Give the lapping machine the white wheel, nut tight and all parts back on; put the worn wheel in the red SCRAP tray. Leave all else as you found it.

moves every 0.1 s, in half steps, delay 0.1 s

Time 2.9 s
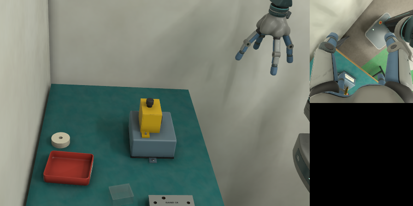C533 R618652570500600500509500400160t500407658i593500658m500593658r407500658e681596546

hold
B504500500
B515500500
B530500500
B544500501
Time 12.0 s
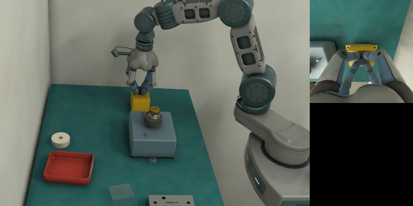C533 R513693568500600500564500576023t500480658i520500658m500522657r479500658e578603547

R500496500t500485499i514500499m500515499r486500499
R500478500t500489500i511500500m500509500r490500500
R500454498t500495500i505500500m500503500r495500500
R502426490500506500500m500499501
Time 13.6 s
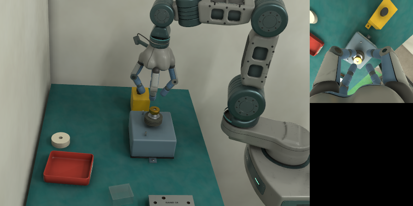C533 R523670527500600500600500491046t500467657i532500657m500532658r467500658e593595512

R510520465500522500500e490500409
R509542469502522500500e484500416
R507550479502516498500e481500438
R504546491e484502470
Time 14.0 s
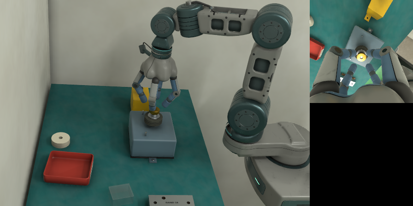C533 R524678521500600500597500477046t500467657i532500657m500532658r467500658e590595496

R500530500
R499514504
R500502500
hold
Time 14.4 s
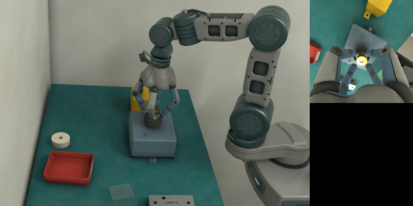C533 R524682521500600500597500476046t500467657i532500657m500532658r467500658e588596495

hold
Rt500504500i495500500m500494500r505500500
hold
Rt500504500i495500500m500494500r505500500
Rt500504501i495500500m500494500r505500500
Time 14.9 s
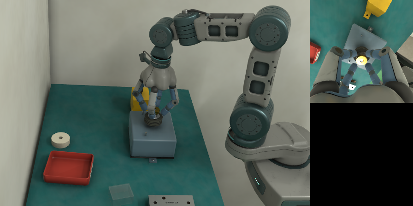C533 R525681521500600500597500476038t500471657i529500657m500528658r471500658e588596495

Rt500504501i495500500m500494500r505500500
Rt500505500i495500500m500494500r505500500
Rt500506500i495500500m500499500r505500500
Rt500506500i500500499m500500499r506500500
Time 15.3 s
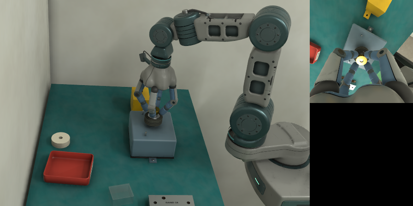C533 R525681521500600500597500476029t500476658i525500658m500524659r476500658e589595495

Rt500506497i490500496m500488495r509500496
Rt500517490i472500484m500469483r527500484
Rt500526483i459500472m500456470r540500471
R500500500500492500500t500527483i458500470m500456468r540500470
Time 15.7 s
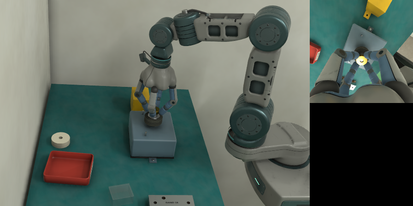C533 R524682521500600500597500476025t500479657i523500657m500523658r479500657e588596495

R500500500500456502500t500528481i456500466m500453464r542500467
R500498500500414502500t500528482
R502498502500392500500m500454465
R500498502500386500500t500527483
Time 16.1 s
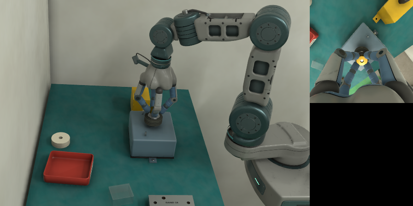C533 R524682521500600500597499526024t500479656i522500657m500523658r479500657e589595497

R500498502498386502500
R500498502498388502500
R500498502500388502500
R498498502500388502500
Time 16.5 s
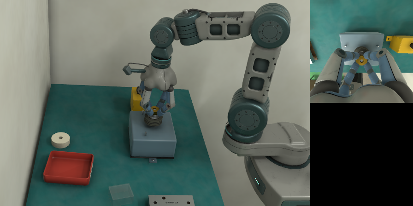C533 R525682521500600500547500588024t500479656i522500657m500522658r479500657e591595500

R498498502500388500500i456501468m501454465r542501468
R498498502498388500500
R498498502498388500500i457501468r542501468
R498498502498388502500i457501467r542501467
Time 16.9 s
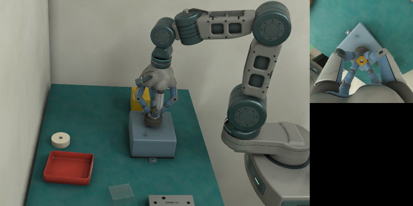C533 R525682521500600500469500595024t500479656i522500657m500522658r479500657e592595504

R498498502498388502500i457501468m501454465r542501468
R498498502500388500500i457501468m501454465r542501468
R496498501500388500500i457501468m501454465r542501468
R496498499498390500500i456501468m501454465r542501468
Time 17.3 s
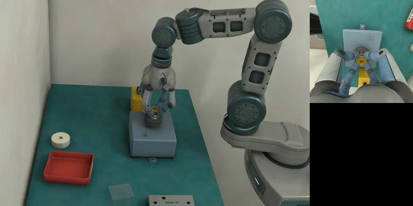C533 R525682521500600500410500543024t500479656i522500657m500522658r479500657e593595509

R496498499498388500500i457501467m501454465r542501467
R498498500500388500500i457501467m501454465r542501467
R498498500500388500500i457501467m501454465r542501467
R498498500500388500500i456502467m501454464r542502467
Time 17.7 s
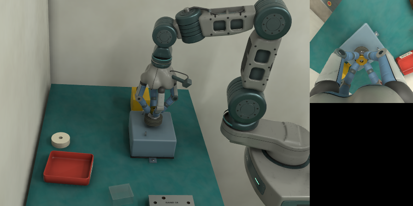C533 R525681521500600500406500465024t500479656i522500657m500522658r479500657e594595514

R498498500500388500500i457502467m501454464r542502467
R498498500500388500500i456502467m501454464r542502467
R498498500500388498500i456502467m501454464r542502467
R498498500500388500500i456502467m501454464r542502467
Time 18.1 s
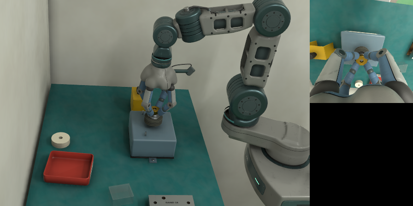C533 R525681521500600500461500408024t500479656i522500657m500522658r479500657e594595519

R498498500500388500500i456502467m501454464r542502467
R500498500500388500500i456502467m501454464r542502467
R500498500500390500500i456502467m501454464r542502467
R500498500500390500500i456502467m501454465r542502467
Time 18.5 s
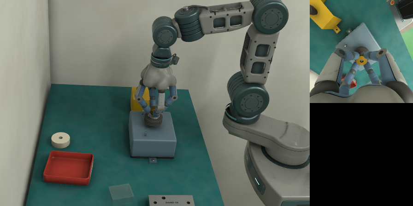C533 R524681521500600500540499408024t500479656i522500657m500522658r479500657e593595524

R500498500500388502500i456502467m501454464r542502467
R500498500500388502500i456502467m501454464r542502467
R500498500502388502500i456502467m501454465r542502467
R500498500502396500500i456502467m501454465r542502467
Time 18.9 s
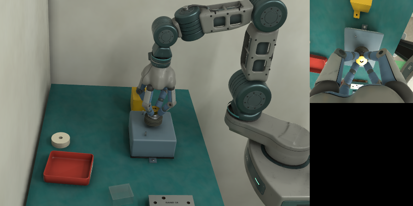C533 R524681521500600500594500466024t500479656i522500657m500522658r479500657e593596527

R500498500500434500500i456502467m501454465r542502467
R500498502500474500500i456502467m501454464r542502467
Ri456502467m501454464r542502467
Rt500527484i456502467m501454465r542502467
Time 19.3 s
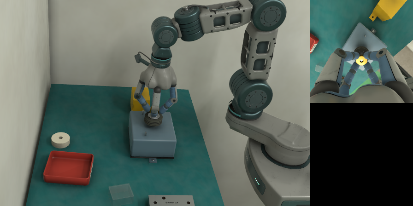C533 R524681521501600500600499495024t500479656i522500657m500522658r479500657e593596528

Ri456502467m501454465r542502467
Rt500514493i475501487m501474486r524501487
Rt500500499i501500500m500500499r501500500
Rt500498500i502500500m500502500r498500500
Rt500496500i504500500m500504500r496500500
R500500500t500493500i506500499m500507499r493500499
Rt500492501i506500500m500507499r492500499
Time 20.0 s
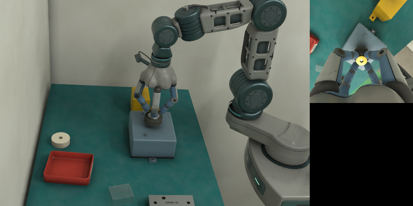C533 R524681521500600500600500495032t500475656i525500657m500526658r475500658e593596528

R500500500500524500500t500495501m500505500r494500500
R500500500500566500500m500502500r498500500
R500500500500598500500
R500500498500610500500
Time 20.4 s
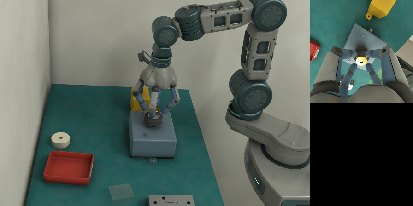C533 R524681521500600500594500465044t500469657i530500657m500532657r469500657e593595527

R500500500500612500500
R500500500500612500500
R500500500500612500500
R500500500500612500500
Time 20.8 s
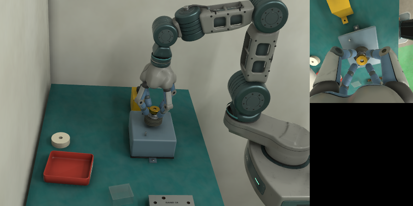C533 R524681521500600500539500408044t500469657i531500657m500532657r469500657e594595523

R500500500500612500500
R500500500500612498500
R500500500500610498500
R500500500500610500500
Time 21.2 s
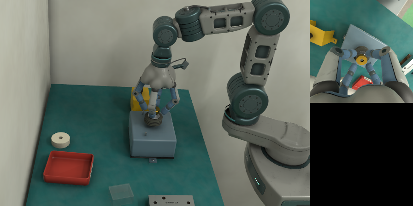C533 R524681521500600500460500408044t500469657i531500657m500532657r469500657e593595519

R500500500500612500500
R500500500500612500500
R500500500500612500500
R500500500500610500500
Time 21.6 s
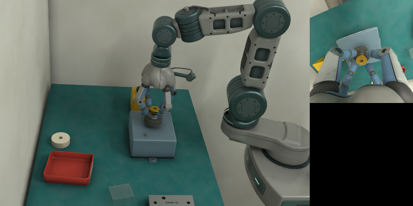C533 R524681521500600500406500466044t500469657i531500657m500532657r469500657e593595514

R500500500500610498500
R500500500500612498500
R500500500500612500500e498498481
R500500500502610500500
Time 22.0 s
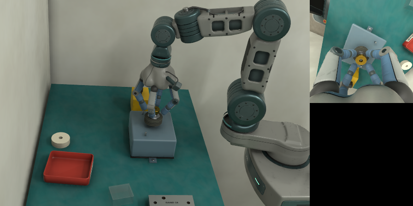C533 R524681521500600500410500544044t500469657i531500657m500532657r469500657e592595509

R500500500500610500500
R500500498500612500500
R500500500500612500500
R500500500500612500500
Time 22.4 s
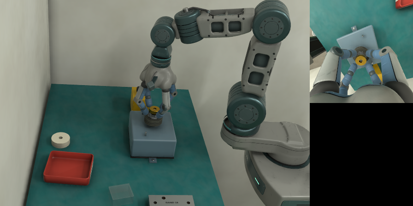C533 R524681521500600500470500595044t500469657i531500657m500532657r469500657e591595504

R500500500502610500500
R500498500502610500500
R500498500500612500500
R500500500500612500500
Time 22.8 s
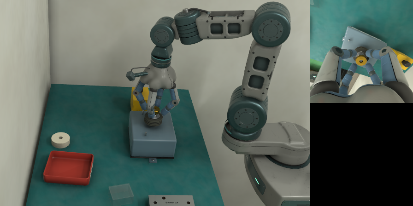C533 R524681521500600500548500588044t500469657i531500657m500532657r469500657e590595500

R500500500500610500500
R500500498502610500500
R500500500500612500500
R500500500500612500500
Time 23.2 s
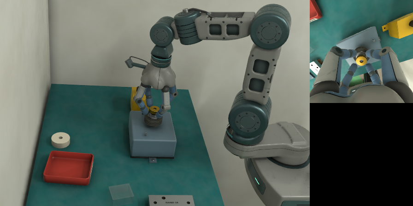C533 R524681521500600500597500526044t500469657i531500657m500532657r469500657e589595496

R500500500500588500500
R500500500500544500500
hold
hold
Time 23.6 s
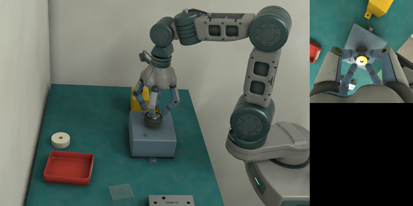C533 R524681521500600500597500476044t500469657i531500657m500532657r469500657e588595494

hold
Rt500504500i496500500m500495500r504500500
hold
Rt500505500i496500500m500495500
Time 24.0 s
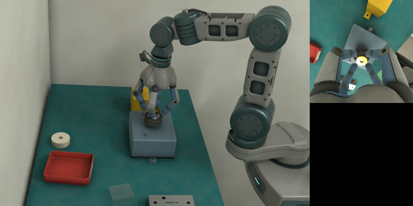C533 R524681521500600500597500477036t500472657i528500657m500528657r472500657e588595494

Rt500505500i496500500m500495500r504500500
Rt500505500i496500500m500495500r504500500
Rt500505500i496500500m500495500r504500500
Rt500505500i496500500m500500499r504500500
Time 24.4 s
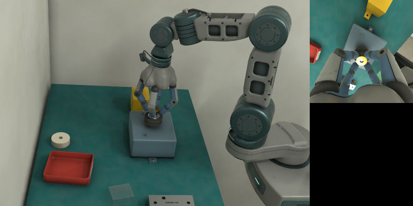C533 R524681521500600500597500477029t500477658i524500657m500525658r476500657e588595494

Rt500499500i501500500m500500499r504500500
Rt500506497i491500496m500489495r508500496
R500500500500492500500t500518490i473500485m500470484r525500485
R500500500500456500500t500523487i466500479m500464479r532500480
R500498500500416500500
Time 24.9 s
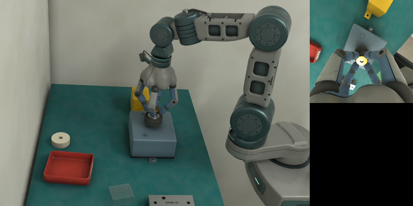C533 R524681521500600500598500482025t500479657i522500657m500523657r478500656e588595495

R500498500500394500500t500523487i466500478m500464477r533500479
R500498500500388500500t500526485i462500474m500460473r536500475e509500523
R500498500500388500500t500528483i459500470m500457469r540500471
R500498502500388500500t500529481i458500468m500456467r541500469
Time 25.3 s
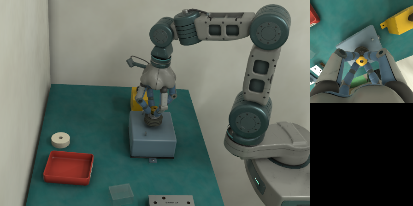C533 R525681521500600500584500554024t500480656i522500656m500522657r479500656e590595499

R500498502500388502500
R500498502498388502500t500529482m500456468
R500498502498388500500
R498498502500390500500
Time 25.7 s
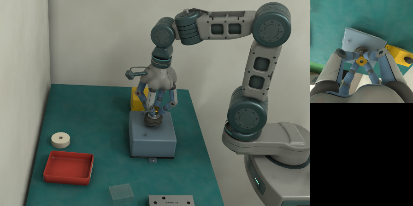C533 R525681521500600500518500598024t500480656i521500656m500522657r479500656e591595503

R498498502500390500500
R498498502500388500500
R498498502498388500500
R498498502498388500500
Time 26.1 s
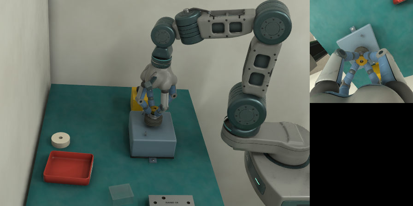C533 R525681521500600501442500581024t500480656i521500656m500522657r479500656e592595507

R498498502498388500500
R498498502500388500500
R496498501500388500500
R496498501500390500500
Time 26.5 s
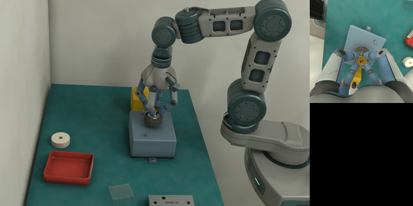C533 R525681521500600500401500514024t500480656i522500656m500522657r479500656e593595512

R496498501498390500500
R496498499498388500500
R496498499500388500500
R498498500500388500500
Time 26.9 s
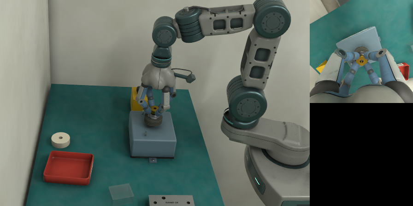C533 R525681521500600500421500438024t500480656i522500656m500522657r479500656e594595517

R498498500500388500500
R498498500500388500500
R498498500500388500500
R498498500500388500500
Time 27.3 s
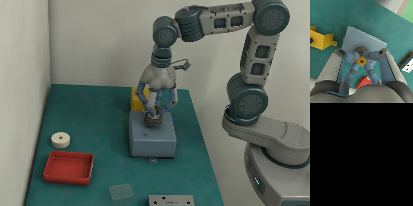C533 R525681521500600500490500400024t500480656i522500656m500522657r479500656e594595522

R498498500500388500500
R500498500500390500500
R500498500500390500500
R500498500500388500500
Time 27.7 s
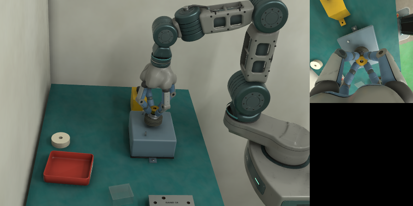C533 R524681521500600500565500424024t500480656i522500656m500522657r479500656e593595526

R500498500500388500500
R500498500500396500500
R500498500500434500500
R500498500500474502500
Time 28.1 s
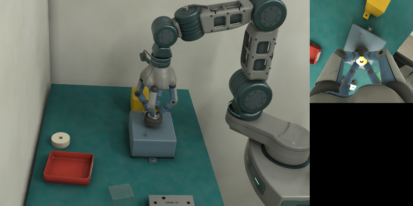C533 R524681521500600501599500490024t500480656i522500656m500522657r479500656e593596528

hold
hold
hold
hold
R500496500500500500500
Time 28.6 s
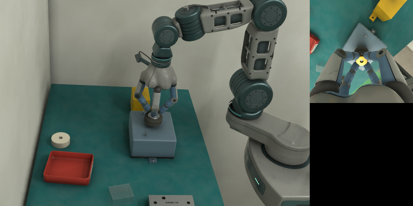C533 R524681521500600500600500494024t500480656i522500656m500522657r479500656e593595528

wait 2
Rt500522488i466500478m500465478r533500479
Rt500508496i487500494m500487494r512500494
Rt500499500i501500500m500501500r499500500
Rt500497500i503500500m500503500r497500500
Rt500495500i505500500m500505500r495500500
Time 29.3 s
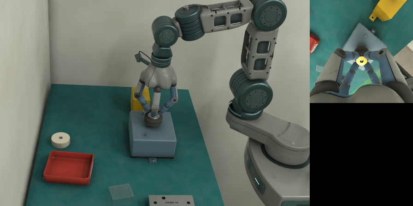C533 R524681521500600500600500494029t500477657i524500657m500525657r476500657e593595528

R500498500500508500500t500492500i507500500m500506500r493500500
R500500500500544500500
R500500500500586500500t500496501r496500501
R500500500500606500500
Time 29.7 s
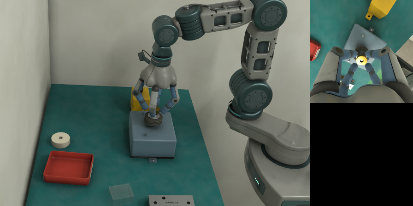C533 R524680521500600500593500464042t500470657i530500657m500531658r470500657e594595527

R500500500500610500500
R502500500500612500500
R500500500500612500500
R500500500500612500500
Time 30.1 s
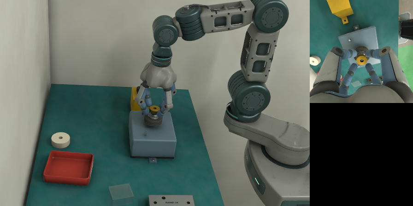C533 R524680521500600500539500408042t500470658i531500657m500531658r469500658e594595524

R500500500500612498500
R500500500500610498500
R500500500500610500500t500499500
R500500500500610500500
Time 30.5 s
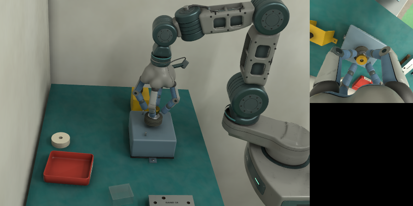C533 R524681521500600500460500408043t500469658i531500657m500531658r469500658e594595520

R500500500500612500500
R500500500500612500500
R500500500500610500500
R500500500500610500500
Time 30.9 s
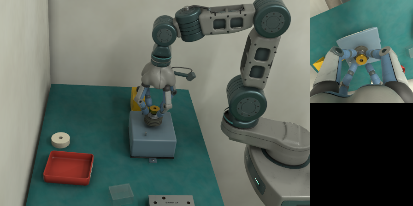C533 R524681521500600500406500465043t500469658i531500657m500531658r469500658e594595515

R500500500500612500500
R500500500500612500500
R500500500500610500500
R500500500500610500500
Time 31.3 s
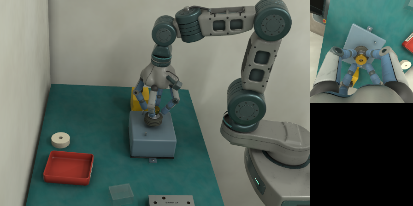C533 R524681521500600500410500543043t500469658i531500657m500531658r469500658e593595510

R500500500500612500500
R500500500500612500500
R500500500500610498500
R500500500500610498500
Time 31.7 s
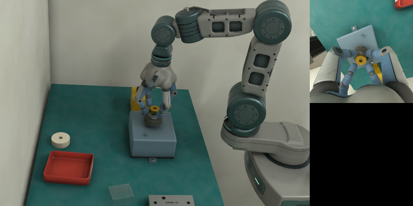C533 R524681521500600500469500595043t500469658i531500657m500531658r469500658e592595505

R500500500500612500500
R500498500502612500500
R500498500502610500500
R500500500500610500500
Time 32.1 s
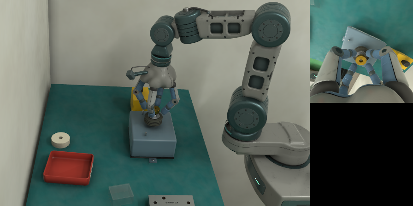C533 R524680521500600500547500588043t500469658i531500657m500531658r469500658e590595500

R500500500500612500500
R500500500500612500500
R500500498502610500500
R500500500502610500500
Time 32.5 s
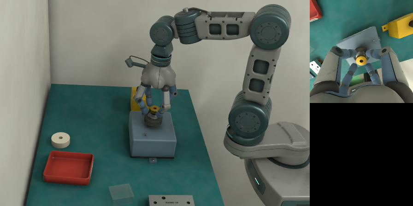C533 R524681521500600500596500527043t500469658i531500657m500531658r469500658e589595496

R500500500500604500500
R500500500500566500500
R500500500500526500500
hold
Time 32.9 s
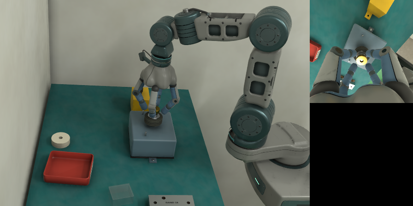C533 R524681521500600500597500477043t500469658i531500657m500531658r469500658e588595494

hold
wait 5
Rt500505500i496500500m500495500r505500500
hold
Rt500505500i496500500m500495500r505500500
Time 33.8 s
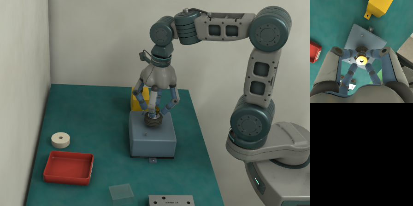C533 R524681521500600500597500477039t500471658i530500657m500529658r471500658e588595494

Rt500505500i496500500m500495500r505500500
Rt500505500i496500500m500495500r505500500
Rt500505500i496500500m500499500r505500500
Ri496500501r501500500
